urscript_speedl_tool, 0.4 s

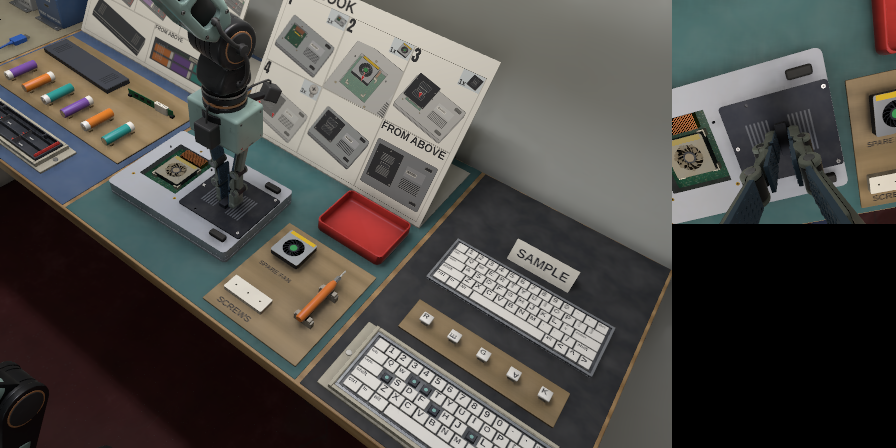R -112 688 699, 0 100 -1, 83 0 -56, 13. Base. Camera 739, 7 73 68, 100 -9 0

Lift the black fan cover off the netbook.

speedl(in_tool([0.000, 0.000, 0.000, 0.00, 0.00, 0.00]), a=5)
rq_move(206)
set_base([0.000, 0.000, 0.000])
